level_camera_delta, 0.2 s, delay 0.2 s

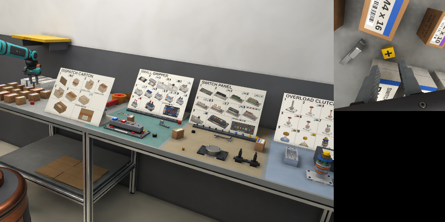R -991 533 2010, -2 98 20, -100 0 -8, 33. Base. Camera 601, 3 32 95, 100 -9 0

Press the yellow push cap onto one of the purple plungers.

R500544499 B500500500
